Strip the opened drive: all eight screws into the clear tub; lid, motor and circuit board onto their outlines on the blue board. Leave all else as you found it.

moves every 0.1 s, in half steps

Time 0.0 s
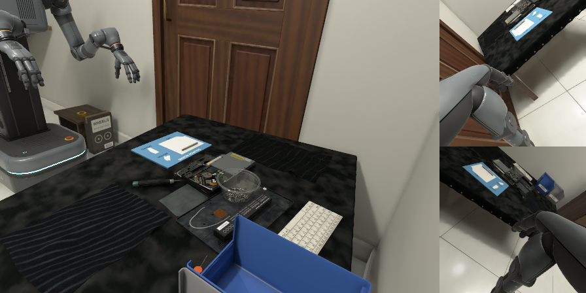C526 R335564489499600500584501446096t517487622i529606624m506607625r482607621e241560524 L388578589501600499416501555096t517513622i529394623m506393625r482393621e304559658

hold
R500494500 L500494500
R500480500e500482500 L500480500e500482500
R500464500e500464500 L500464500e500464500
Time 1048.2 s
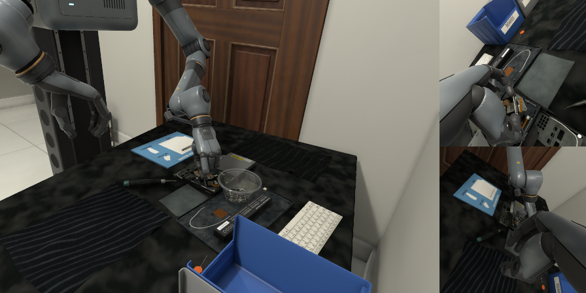C526 R434560380500600500574500567027t517525624i526569625m506569625r485569621e330507372 L498604413501600498458502591017t517477608i526431609m506456568r487458560e485530523

L494500509
L485500521
L472500537500502500500
L461498548500504500500
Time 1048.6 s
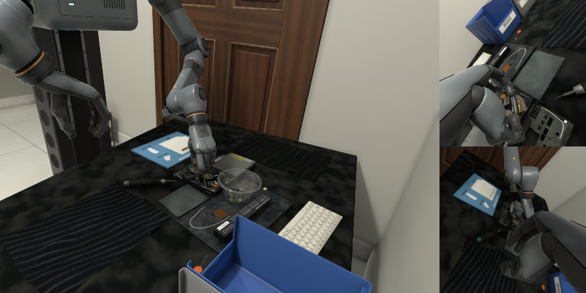C526 R434560380500600500574500567027t517525624i526569625m506569625r485569621e330507372 L493604419501600498458502591017t517477608i526431609m506456568r487458560e483530528

L455498557500504500500
L452498560500504500500
L452498560500504500500e481482554
L452498560503504500500
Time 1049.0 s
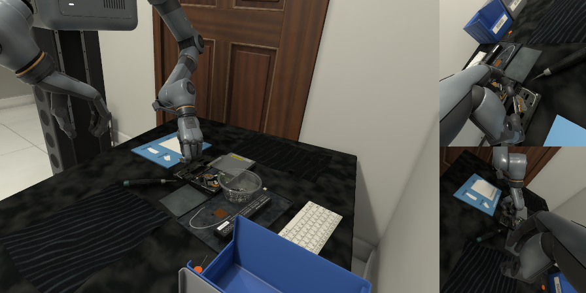C526 R434560380500600500574500567027t517525624i526569625m506569625r485569621e330507372 L483603432501600498461502592017t517477608i526431609m506456568r487458560e478527540

L455502557503504500500
L457504556500504500500t501497499m500500501
L461508548t500497499i500502500
L466512543
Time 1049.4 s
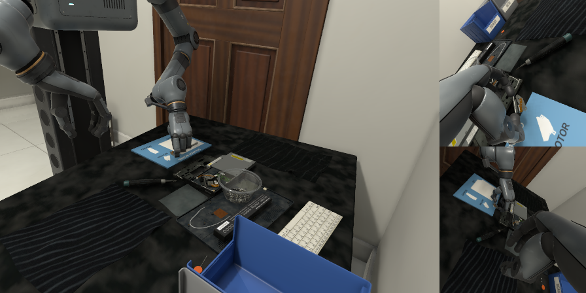C526 R434560380500600500574500567027t517525624i526569625m506569625r485569621e330507372 L474604444501600498463502593017t517477608i526431609m506456568r487458560e471524550

L469514537
L473514533
L482512524
L489508517
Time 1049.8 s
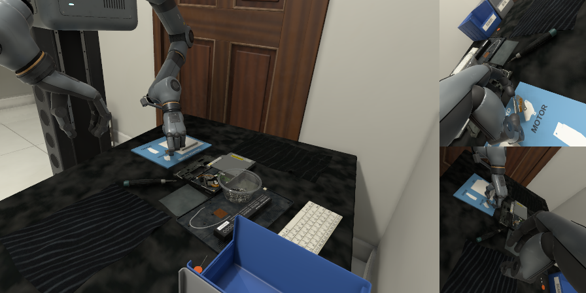C526 R434560380500600500574500567027t517525624i526569625m506569625r485569621e330507372 L469607450501600498463502593017t517477608i526431609m506456568r487458560e465522555

hold
L499502501
hold
hold
L499504499
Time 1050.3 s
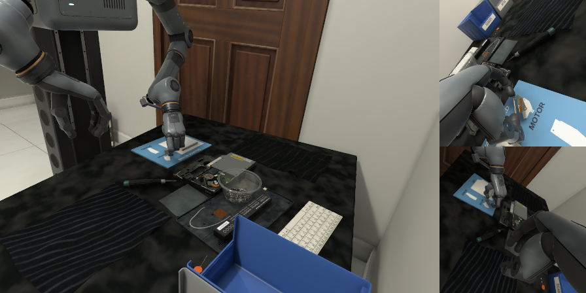C526 R434560380500600500574500567027t517525624i526569625m506569625r485569621e330507372 L469607450501600498463502593017t517477608i526431609m506456569r487458560e465522556

L499510499
L497516497500502500500
L497520497
L499518499
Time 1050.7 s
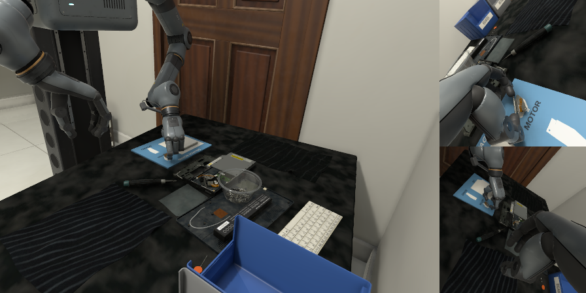C526 R434560380500600500574500567027t517525624i526569625m506569625r485569621e330507372 L468611450501600498464502593017t517477608i526431609m506456569r487458560e464524554

L500512500
L500508500
L500504500
hold
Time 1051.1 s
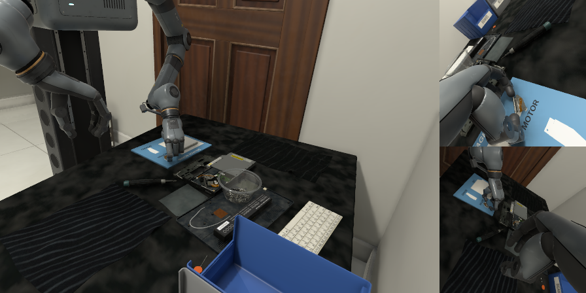C526 R434560380500600500574500567027t517525624i526569625m506569625r485569621e330507372 L468612450501600498464502593017t517477607i526431609m506456569r487458560e463525554

Li500503499
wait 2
Lt501499500i500501500
Lt500500501i500500501
Lt500501500i500499500
Lt500502500i500498500
Lt500503500i500497500
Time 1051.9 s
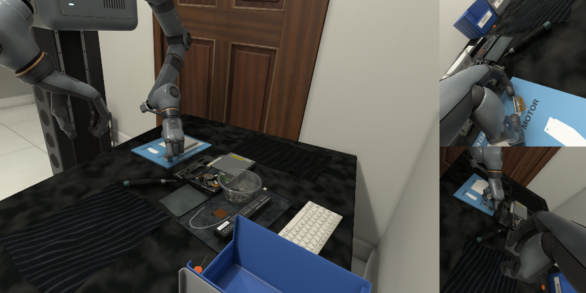C526 R434560380500600500574500567027t517525624i526569625m506569625r485569621e330507372 L468612450501600498464502593019t517478608i526429609m506456569r487458560e463525554

Lt500503500i500497500
Lm500500503r500501503
Lm500500505r500501505
Lm500500505
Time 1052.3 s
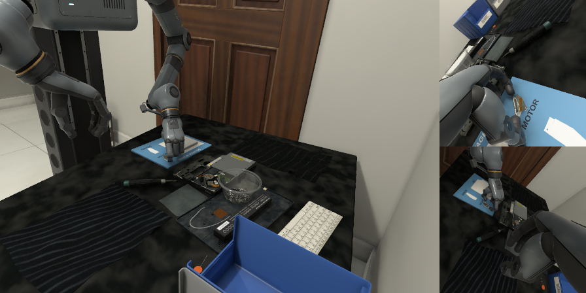C526 R434560380500600500574500567027t517525624i526569625m506569625r485569621e330507372 L468612450501600498464502593022t517480608i526427609m506456572r487459564e463525554

Lr500500503
hold
Lm500500501
L500498500
L500496500
L500492500500498500500
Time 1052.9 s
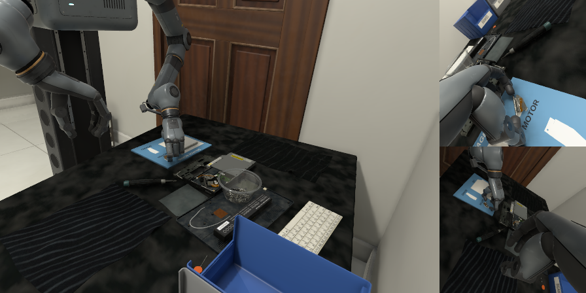C526 R434560380500600500574500567027t517525624i526569625m506569625r485569621e330507372 L468612450501600498464502593022t517480608i526427609m506456575r487459566e463524554

L501484499500496500500
L503472497501492501500e510492504
L507462496501488501500e510492504
L508454494501484501500e500494506
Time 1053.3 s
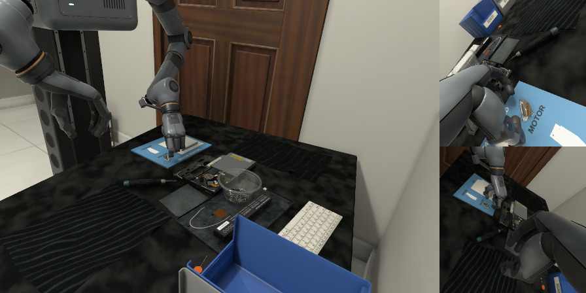C526 R434560380500600500574500567027t517525624i526569625m506569625r485569621e330508372 L469606449500600499458501591022t517480608i526427609m506456575r487459566e464523555

L506452494503482500500e496496504
L506460494503484500500
L506472494500490500500
L503484497500494500500
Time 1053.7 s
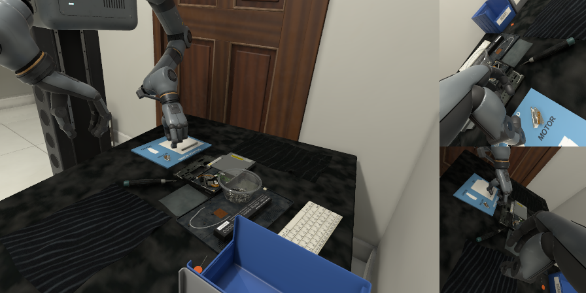C526 R434560380500600500574500567027t517525624i526569625m506569625r485569621e330507372 L471598448500600500448500586022t517480608i526427609m506456575r487459566e463523555

R500500500
hold
L500500500
hold
Lt500501501i500499502m500500501
Lt500505507i500492509m500499511
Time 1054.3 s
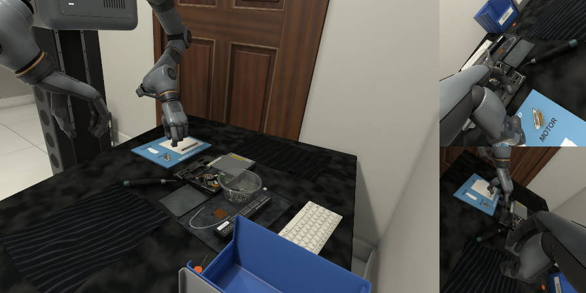C526 R434560380500600500574500567027t517525624i526569625m506569625r485569621e330507372 L471597448500600500447500585023t517481608i526426611m506456576r487459566e463523555

Lt500516514i501480514m500485534
Lt500527513i502474511m500462545
Lt500525507i502480505m500443536
Lm500458516
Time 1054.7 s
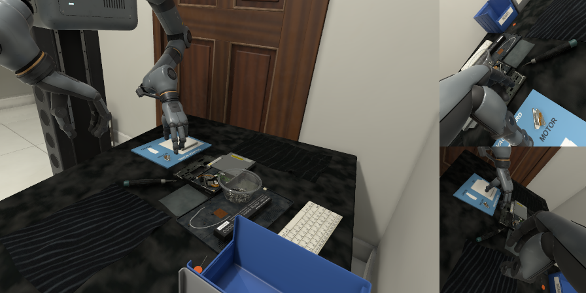C526 R434560380500600500574500567027t517525624i526569625m506569625r485569621e330507372 L471597448500600500447500585080t517506623i529399624m506421623r487459566e463523555

Lt500507498i500495499m500473501
Lt500503499m500488498
Lm500493499
hold
Lt500495501i500501500m500502500
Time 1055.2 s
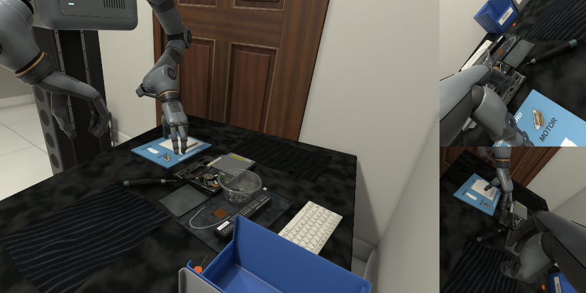C526 R434560380500600500574500567027t517525624i526569625m506569625r485569621e330507372 L471597448500600500447500585096t517513622i529394623m506393624r487459566e463523555

L504498499500494500500t500487502i499506501m500508500
L511498497500486500500t500483501i499511501m500512500
L521496496500472500500t500486500i499514500m500513500
L531494494501456499500t500488500i499512500m500512500
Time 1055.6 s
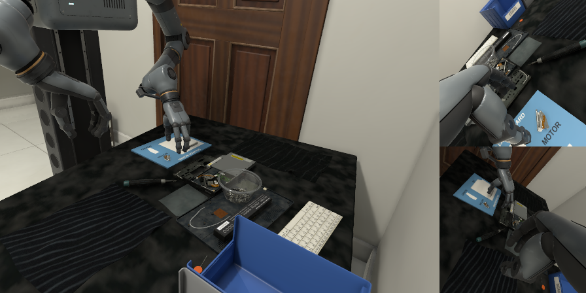C526 R434560380500600500574500567027t517525624i526569625m506569625r485569621e330507372 L473596448500600500438500578074t517496623i528406625m506405624r487459566e460525554

L538494493501448499500i499512500m500512500
L541492490500446497500t500493500i499506500m500511500
L541492490500444497500i499506500m500505500e464538456
L542492491500444500500t500498500i500501500m500500501
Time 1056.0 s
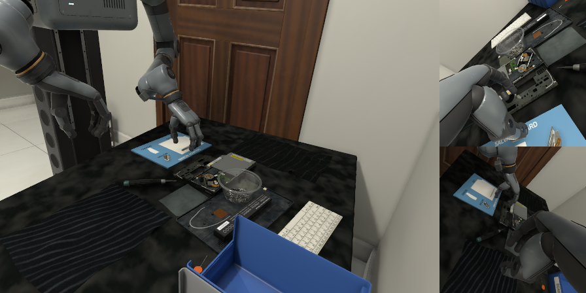C526 R434560380500600500574500567027t517525624i526569625m506569625r485569621e330507372 L482595446500600500412500547054t517488623i527417624m506418624r487459566e451533547

L541492490500446500500t501488499i500506500m500504499r500500499
L541492490501444499500t500500501i500501500m500501500r500500501
L541492490501444499500t500502500i500501500m500502500
L541492490501446499500
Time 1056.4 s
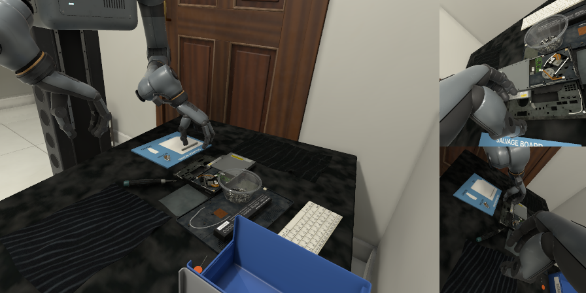C526 R434560380500600500574500567027t517525624i526569625m506569625r485569621e330507372 L492593443499600500400499506049t517485624i527420625m506419625r487459567e444540533

L541490490500444497500e494524427
L541490490500444497500
L544494490501446499500e516514426
L544498490503446497500e532508428
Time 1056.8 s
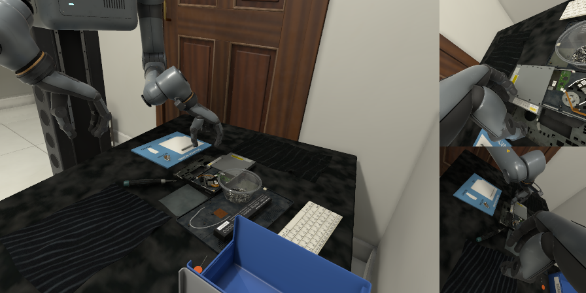C526 R434560380500600500574500567027t517525624i526569625m506569625r485569621e330507372 L501591441500600500406500465050t517487623i527420625m506420625r487459567e445545517

L545506491504446496500e530504426
L547516490506450494500
L545522491507452490500
L544522490507454490500
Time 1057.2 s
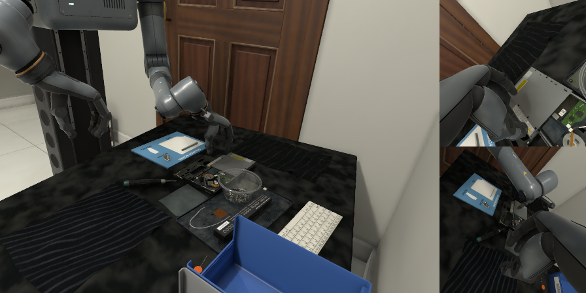C526 R434560380500600500574500567027t517525624i526569625m506569625r485569621e330507372 L511595439504600504427506432050t517487623i527420625m506420625r487459567e450545501

L535518493506464494500
L524512496504476496500
L511506497503486497500
L504502499
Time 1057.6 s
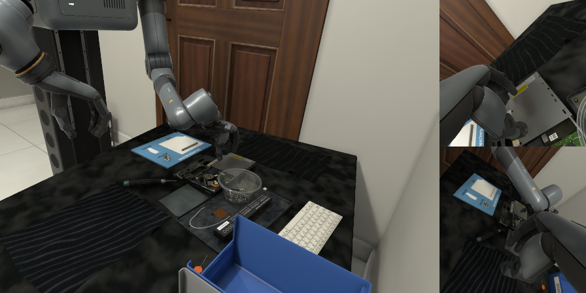C526 R434560380500600500574500567027t517525624i526569625m506569625r485569621e330507373 L517597438506599509443511419050t517487623i527420625m506420625r487459567e454543490

hold
hold
L503506500
L506514497
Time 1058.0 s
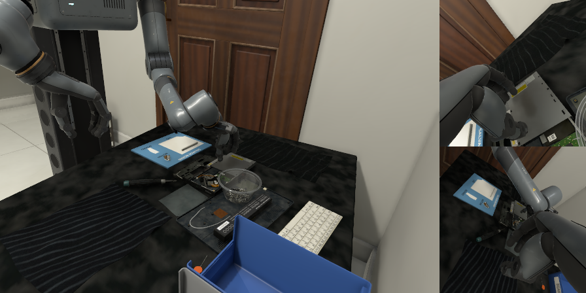C526 R434560380500600500574500567027t517525624i526569625m506569625r485569621e330507372 L517599438506599509443511418050t517487623i527420625m506420625r487459567e454543490

L507522496500502500500
L507526496
L506520497
L503512500
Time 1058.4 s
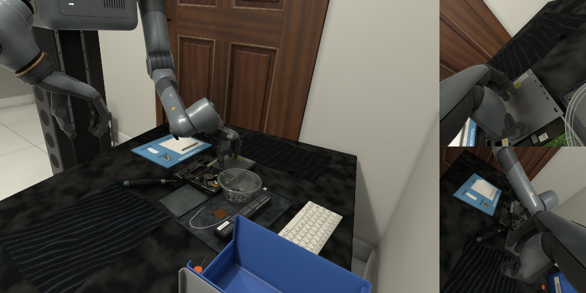C526 R434560380500600500574500567027t517525624i526569625m506569625r485569621e330507372 L518603437506599509442511419050t517487623i527420625m506420625r487459567e456542488

hold
hold
hold
L500504500
L500506500
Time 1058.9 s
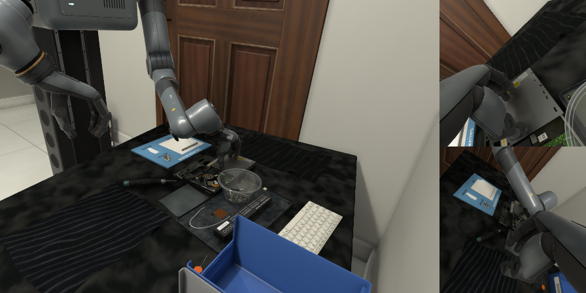C526 R434560380500600500574500567027t517525624i526569625m506569625r485569621e330507372 L518604437506599509442511419050t517487623i527420625m506420625r487459567e456542488

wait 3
L500502500
L500504500
hold
hold
L497500497e507500504
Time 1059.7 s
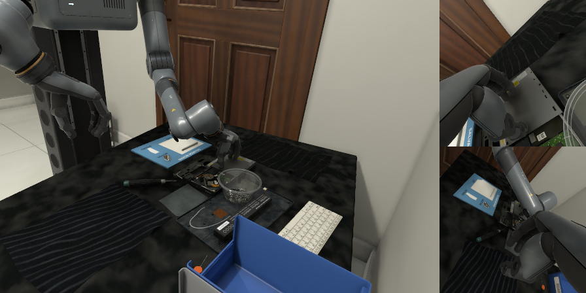C526 R434560380500600500574500567027t517525624i526569625m506569625r485569621e330507372 L518605437506599509442510419050t517486623i527420625m506420625r487459567e456542488

L496496493e510500504
L491496486e508498497
L489498483e506496491
L490502487e503496491
